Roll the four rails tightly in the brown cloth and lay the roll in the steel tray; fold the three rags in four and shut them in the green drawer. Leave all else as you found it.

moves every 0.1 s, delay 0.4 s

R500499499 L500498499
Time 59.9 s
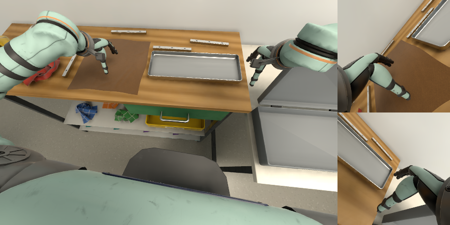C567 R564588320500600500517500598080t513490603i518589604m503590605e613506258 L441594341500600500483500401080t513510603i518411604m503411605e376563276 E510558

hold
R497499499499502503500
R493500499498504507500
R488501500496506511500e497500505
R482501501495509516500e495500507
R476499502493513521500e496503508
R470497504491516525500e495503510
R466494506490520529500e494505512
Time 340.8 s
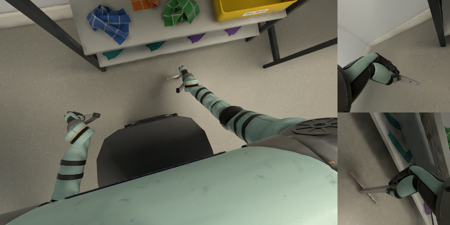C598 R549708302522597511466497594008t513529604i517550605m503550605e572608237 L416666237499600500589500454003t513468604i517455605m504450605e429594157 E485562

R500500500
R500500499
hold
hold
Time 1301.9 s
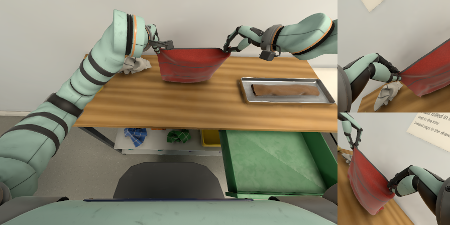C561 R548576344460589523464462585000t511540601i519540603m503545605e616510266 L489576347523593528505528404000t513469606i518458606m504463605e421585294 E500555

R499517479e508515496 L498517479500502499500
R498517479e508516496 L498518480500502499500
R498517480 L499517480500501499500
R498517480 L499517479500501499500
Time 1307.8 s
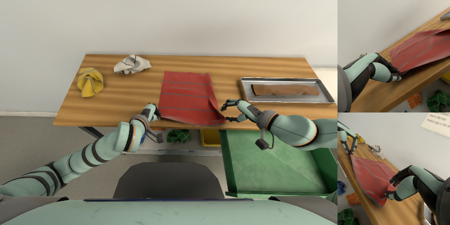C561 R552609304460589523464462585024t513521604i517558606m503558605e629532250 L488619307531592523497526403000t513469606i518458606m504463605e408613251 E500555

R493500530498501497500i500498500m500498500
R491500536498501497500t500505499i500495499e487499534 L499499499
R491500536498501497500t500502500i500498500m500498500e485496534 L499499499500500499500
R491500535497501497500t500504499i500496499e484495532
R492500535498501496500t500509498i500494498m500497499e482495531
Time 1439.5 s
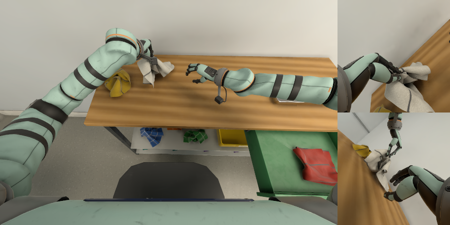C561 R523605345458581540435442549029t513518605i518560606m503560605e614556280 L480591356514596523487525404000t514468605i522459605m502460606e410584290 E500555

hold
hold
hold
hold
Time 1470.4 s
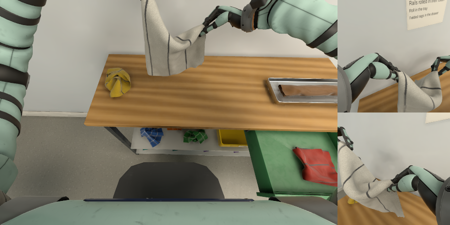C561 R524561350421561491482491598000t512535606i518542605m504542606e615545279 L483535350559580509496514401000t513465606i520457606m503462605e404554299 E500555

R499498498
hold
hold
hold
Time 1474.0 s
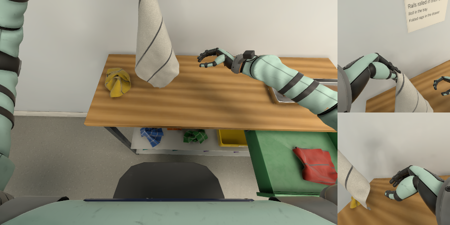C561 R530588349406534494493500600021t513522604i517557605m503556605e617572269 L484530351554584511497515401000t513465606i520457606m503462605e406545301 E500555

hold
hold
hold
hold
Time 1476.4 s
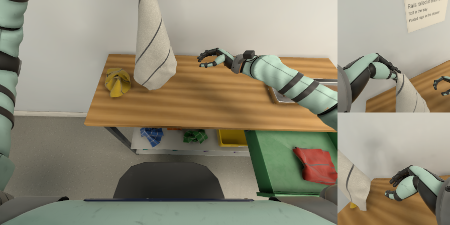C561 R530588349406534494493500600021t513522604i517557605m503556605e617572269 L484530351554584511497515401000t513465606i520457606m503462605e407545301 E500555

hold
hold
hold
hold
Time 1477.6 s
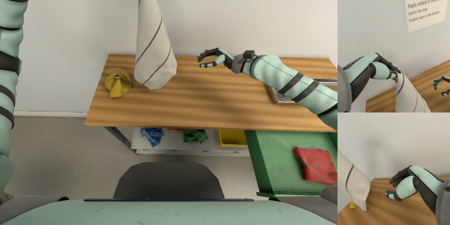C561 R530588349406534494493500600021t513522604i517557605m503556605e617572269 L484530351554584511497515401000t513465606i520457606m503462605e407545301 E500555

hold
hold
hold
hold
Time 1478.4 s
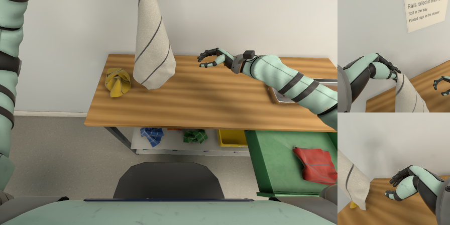C561 R530588349406534494493500600021t513522604i517557605m503556605e617572269 L484530351554584511497515401000t513465606i520457606m503462605e407545301 E500555

hold
hold
hold
hold
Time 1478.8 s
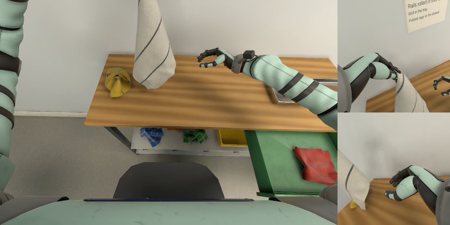C561 R530588349406534494493500600021t513522604i517557605m503556605e617572269 L484530351554584511497515401000t513465606i520457606m503462605e407545301 E500555

hold
hold
R498499500500498500500 L499498498502506500500
R498499502500497500500 L499497498505512500500
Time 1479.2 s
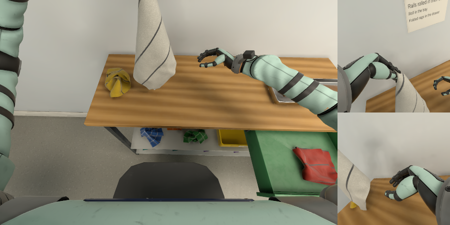C561 R530588349406534494493500600021t513522604i517557605m503556605e617572269 L484530351554584511497515401000t513465606i520457606m503462605e407545301 E500555

R498498503500496500500 L499497498506513499500
R497498502500496500500 L499497497506513499500e503515501
R498498502500496501500 L499497497506513500500
R498498502500496501500 L499496497506513500500
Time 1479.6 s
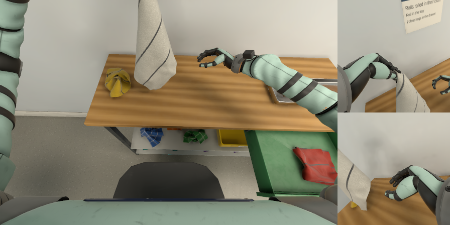C561 R530588349406534491491500600021t513522604i517557605m503556605e615574270 L484530351554583509489518402000t513465606i520457606m503462605e406547300 E500555

R498498502500496501500 L500496497505513500500
R498498502500496501500 L500497497505513500500
R498499502500497500500 L499497497506513500500
R498499502500497500500 L499497497506513500500
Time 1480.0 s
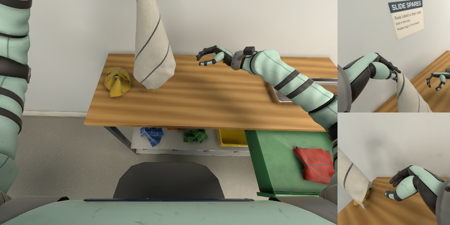C562 R529587350407533486485500599021t513522604i517557605m503556605e614576271 L484528350556583506472526408000t513465606i520457606m503462605e407551300 E500555

R498498502500496501500 L500496497505513500500
R498498502500496501500 L500496497505513500500
R498499502500496500500 L499496497506514500500e510506503
R498499502500496500500 L499497497506514500500
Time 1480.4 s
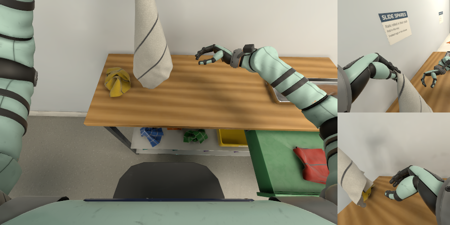C562 R528587351407532480479500598021t513522604i517557605m503556605e611578273 L483527349557582502454533418000t513465606i520457606m503462605e408554300 E500555

R498499502499496501500 L500497497506513500500
R498498502500497500500 L500497497505513500500
R497498502500497500500 L499496497505513500500
R497498502500496501500 L499496497506513500500
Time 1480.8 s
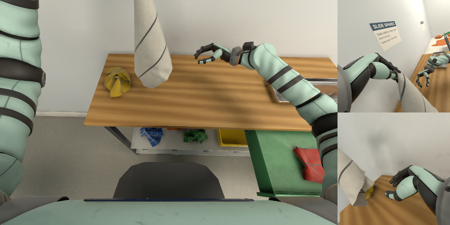C562 R528587353408531475473500596021t513522604i517557605m503556605e608580275 L483526348557582497438540432000t512465606i520457606m503462605e411556301 E500555

R498498502500496501500 L500496497506513500500
R498498502500496500500 L500497497506513500500
R498498502500496500500 L500497497505513500500
R498499502500497501500 L500496497505513500500
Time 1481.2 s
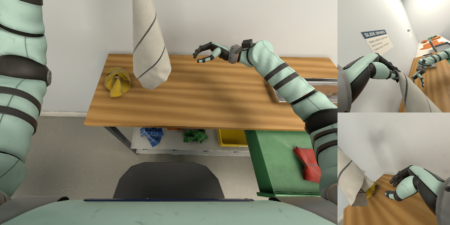C562 R527587354410530469468500595021t513522604i517557605m503556605e605580278 L483526347555583493426545449000t512464606i520457606m503462605e414557302 E500555

R498498503500497501500 L500496497506513500500
R498498502500496500500 L500496497506513500500
R498499502500496500500e487502508 L500497497506513500500
R498498502500496500500e486503508 L500497497506513500500
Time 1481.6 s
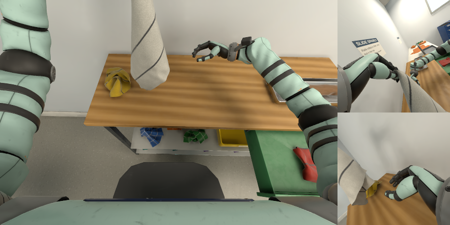C562 R526587355412529463462500592021t513522604i517557605m503556605e601580282 L484525346553584488417549472000t512464606i520457606m503462605e418554304 E500555

R498498502500496500500e486502508 L499496497505513500500
R497498501500497501500e487501507 L499496497505512500500
R498499500e491501506 L500497497504507500500
R500499499500499500500
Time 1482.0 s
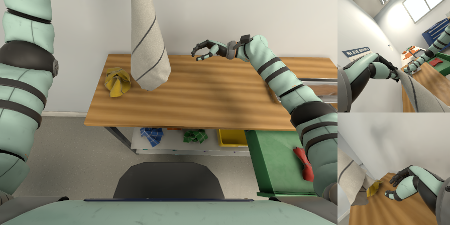C562 R526587357414528458456500590022t513522604i517557605m503556605e596581285 L484524345551585485414551494000t512464605i520457606m503462605e422550305 E500555

hold
hold
R499498499 L499499499
hold
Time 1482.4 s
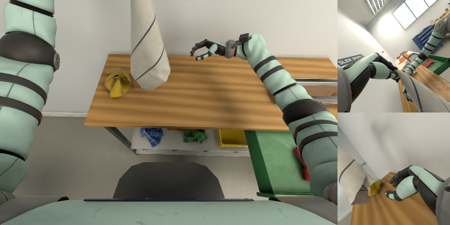C561 R525588358415527455453500588022t513522604i517557605m503556605e593581286 L484524345549585484414551506000t512464605i520457606m503462605e424547306 E500555

R499498499
R499498499
R499498499
R499498499
hold
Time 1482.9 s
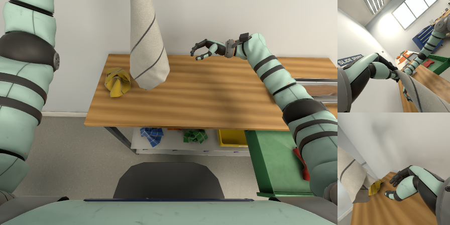C562 R525588358415527455453500588022t513522604i517557605m503556605e593581286 L484523345549585484414551506000t512464605i520457606m503462605e424547306 E500555

hold
hold
hold
hold
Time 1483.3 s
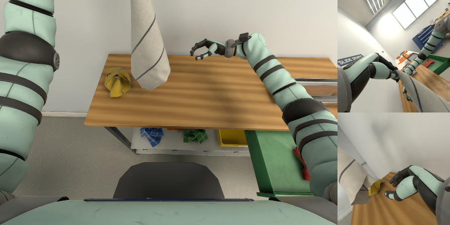C562 R525587358415527455453500588022t513522604i517557605m503556605e593581287 L483523345549585484414551506000t512464605i520457606m503462605e424547306 E500555

hold
hold
hold
hold
hold
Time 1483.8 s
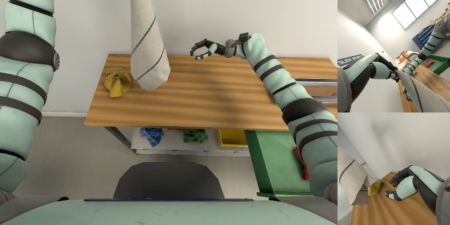C562 R525587358415527455453500588022t513522604i517557605m503556605e593581287 L483523345549585484414551506000t512464605i520457606m503462605e424547306 E500555

hold
hold
hold
hold
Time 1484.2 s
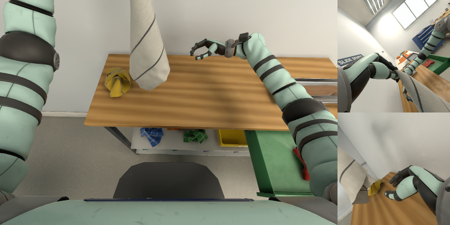C562 R525587358415527455453500588022t513522604i517557605m503556605e593581287 L483523345549585484414551506000t512464605i520457606m503462605e424547306 E500555

hold
hold
hold
hold
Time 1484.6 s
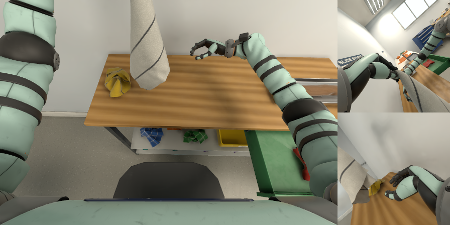C562 R525587358415527455453500588022t513522604i517557605m503556605e593581287 L483523345549585484414551506000t512464605i520457606m503462605e424547306 E500555

R497494499501498499500m500501500 L501499496500502499500
R495490499501495499500t500499500i500501500 L503499493499503498500
R494489499501494499500e486494511 L503500492499503497500
R494489500501494498500e485495511 L503500492499502497500
R494489499501494498500e485493512 L503499492499502497500
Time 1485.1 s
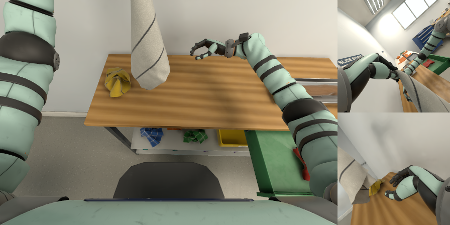C562 R525587358415528454452500588022t513522604i517557605m503556605e593581287 L484523345549585484414551506000t512464605i520457606m503462605e424547306 E500555

R494489499501494498500t500499500m500501500e486492512 L503499492499503497500
R494489499502494499500e485491512 L504499492499503498500
R494489499502494499500t500499500i500501500e485490512 L504500492499503498500
R495488499501493498500e484489512 L504500492499503497500
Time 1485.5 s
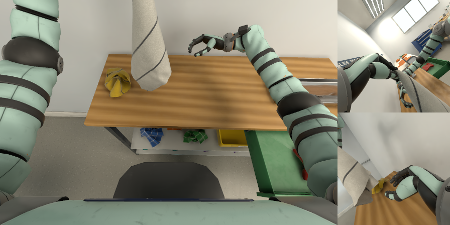C562 R522583358421530446444500583023t513522604i518558605m503557605e588578291 L486524342553583480417555509000t512464605i520457606m503462605e425551306 E500555

R494489499501493498500t500499500m500501500e483489512 L503500493499503497500
R494489499501494499500e484488511 L503499493499503497500
R494488499501494499500t500499500i500501500e483486510 L503499492500503497500
R494489499502494498500e482485510 L504500492500502497500
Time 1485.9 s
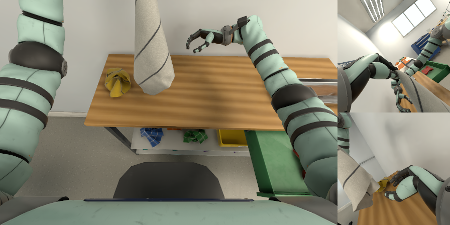C561 R520579358427533441437499578025t513521604i518558605m503558605e584575295 L487524339554581477419558511000t512464605i520457606m503462605e425552306 E500555

R494489498502494498500t500499500e481485510 L504500492499502497500
R494488499501494499500e481483510 L503499492499503497500
R494490499501494499500e481482510 L503499493499503498500
R496493498e487488506
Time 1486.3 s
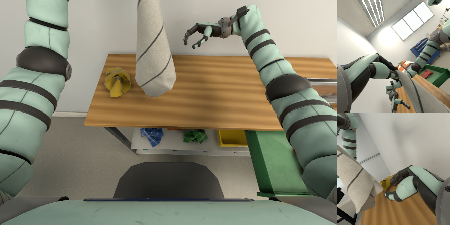C562 R518575358433535434429499571026t512520604i518559605m503559605e578571299 L489524336557578474422561514000t512464605i520457606m503462605e426555306 E500555

Re494494502 L501499497500501499500
hold
hold
L500498499
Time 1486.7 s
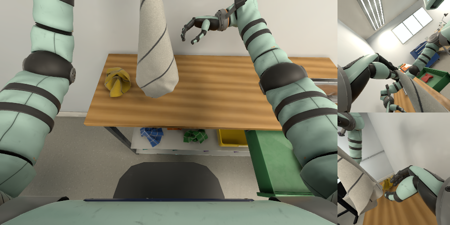C562 R516571358440537429424500564027t512520604i518559605m503559605e571564303 L490525334558576471425564516000t512464605i520457606m503462605e428558305 E500555

hold
R500499497
hold
R501498497
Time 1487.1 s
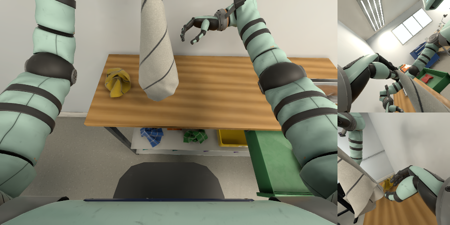C561 R516571359440537429424500564027t512520604i518559605m503559605e570564303 L491525333559575471426565516000t512464605i520457606m503462605e428558305 E500555

hold
hold
hold
hold
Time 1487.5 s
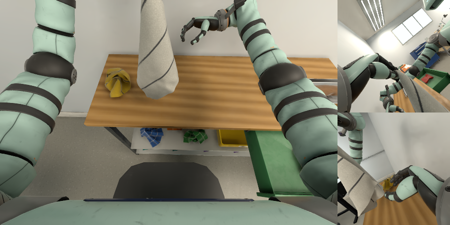C561 R516571358440537429424500565027t512519604i518559605m503559605e570565303 L491525333559575471426565516000t512464605i520457606m503462605e428558305 E500555

hold
hold
hold
hold
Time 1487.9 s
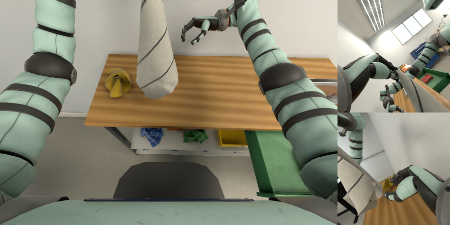C561 R516571358440537429424500565027t512519604i518559605m503559605e571565303 L491525334559575471426565516000t512464605i520457606m503462605e428558305 E500555

hold
hold
hold
hold
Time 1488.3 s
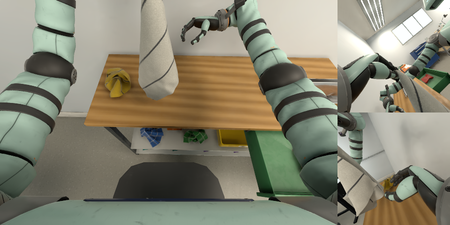C561 R516571358440537429424500565027t512519604i518559605m503559605e571565303 L491525334559575471426565516000t512464605i520457606m503462605e428558305 E500555

hold
hold
hold
hold
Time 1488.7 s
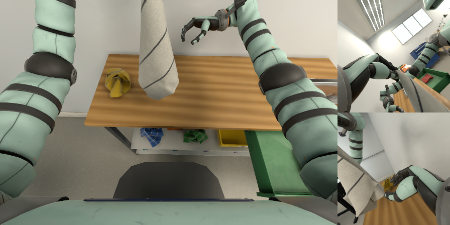C561 R516571358440537429424500565027t512519604i518559605m503559605e571565303 L491525334559575471426565516000t512464605i520457606m503462605e428558305 E500555

hold
hold
hold
R493499495503497500500i500501500m500501500
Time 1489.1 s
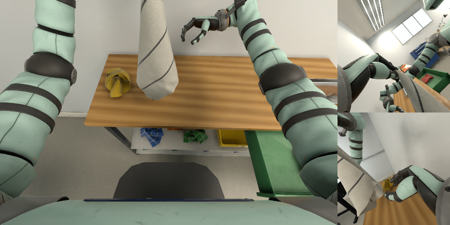C561 R516571358440537429424500565027t512519604i518559605m503559605e571565303 L491525334559575471426565516000t512464605i520457606m503462605e428558305 E500555

R486500493506494500500t500499501e483499504
R483501492508493500500e482499503
R483501492508493501500t500499500i500501500m500501500
R484500491508493501500
R485500491507493501500t500499500m500501500
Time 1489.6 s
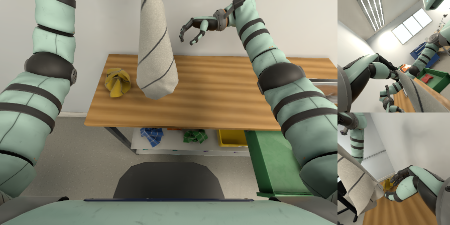C561 R513572357443540428421497561028t512519604i518560605m503560605e568565303 L491525333559575471425565516000t512464605i520457606m503462605e428558305 E500555

R485500492507493501500
R484500492508494501500i500501500m500501500
R484500491508494500500
R485500492507494500500
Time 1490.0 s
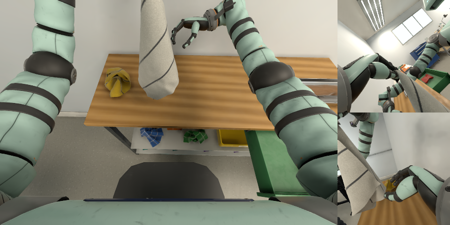C562 R507573355449547428416490553030t512518604i518561605m503561605e564564303 L491525333559575471426565516000t512464605i520457606m503462605e428558305 E500555

R491499494504496501500
hold
hold
hold
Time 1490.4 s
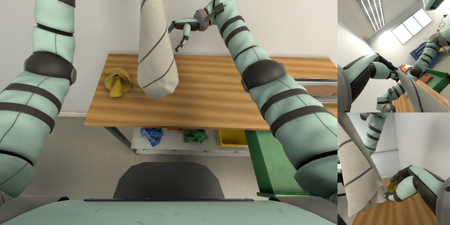C562 R501574352456555429411484542031t512517605i518562605m503561605e559563304 L491525333559575471426565516000t512464605i520457606m503462605e428558305 E500555

hold
hold
R501499497
hold
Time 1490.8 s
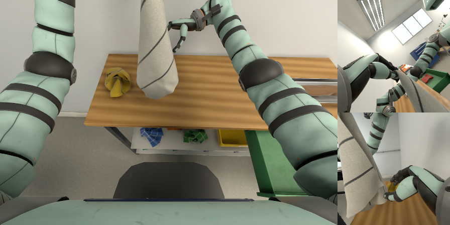C562 R499574352457556429410482540031t512517605i518562605m503562605e557563304 L491525333559575471426565516000t512464605i520457606m503462605e428558305 E500555

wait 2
R497495497502501500500
R493492496503502501500
R492491495503502502500
R493491496503502502500
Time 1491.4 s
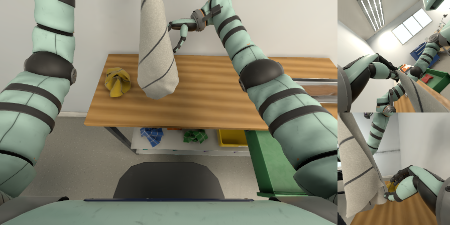C562 R499574352457556429410482540031t512517605i518562605m503562605e557563304 L491525333559575471426565516000t512464605i520457606m503462605e428558305 E500555

R493492496503502502500
R493493496503502502500
R496495497502501502500
R499497498
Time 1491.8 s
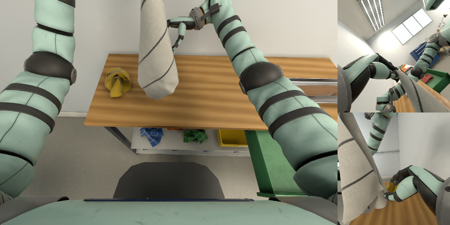C562 R496572351455559433411479541031t512517605i518562605m503562605e558566303 L491525333559575471426565516000t512464605i520457606m503462605e428558305 E500555

hold
hold
R497504496499499498500t501501500i500498500m500499500
R494509494497498497500t501503500i500497500m500497500
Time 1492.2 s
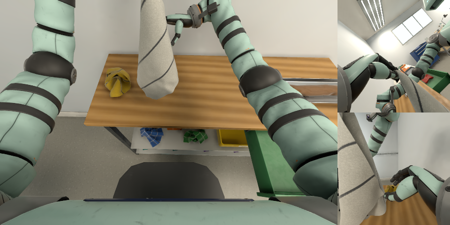C562 R494570351452560436413476542031t512517605i518562605m503562605e558567303 L491525333559575471426565516000t512464605i520457606m503462605e428558305 E500555

R494510493496497497500t501506499i500497499m500498499
R495509492496498497500t500502500i500498500m500498500
R497505490498499498500
R501502487
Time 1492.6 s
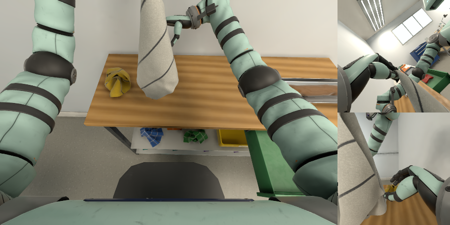C562 R493572350454559433412478541029t513518605i518560605m503561605e557567303 L491525333559575471426565516000t512464605i520457606m503462605e428558305 E500555

R503500486
R503499486
R503500486
R502500487
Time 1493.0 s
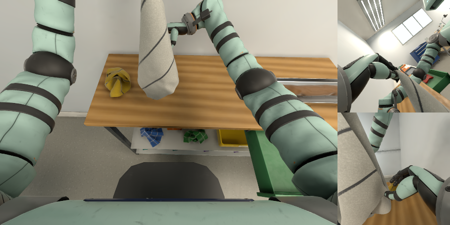C562 R491575346458558430410483540026t513520605i518558605m503559605e558571302 L491525333559575471426565516000t512464605i520457606m503462605e428558305 E500555

R501499491
hold
hold
hold
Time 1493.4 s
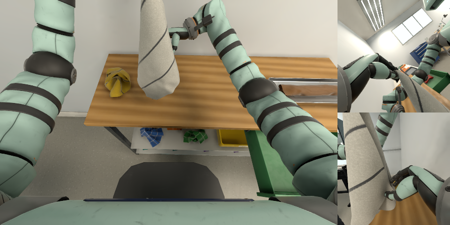C562 R492576341457558431410483541026t513520605i518558605m503559605e561575300 L491525333559575471426565516000t512464605i520457606m503462605e428558305 E500555

hold
hold
R500499499
hold
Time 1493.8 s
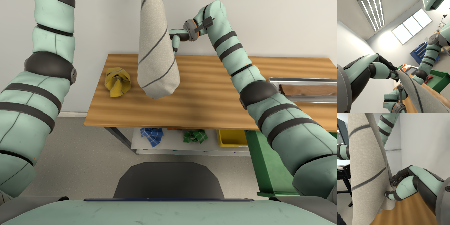C562 R492576340457558430410483540026t513520605i518558605m503559605e562577299 L491525333559575471426565516000t512464605i520457606m503462605e428558305 E500555

R500498499
hold
hold
hold
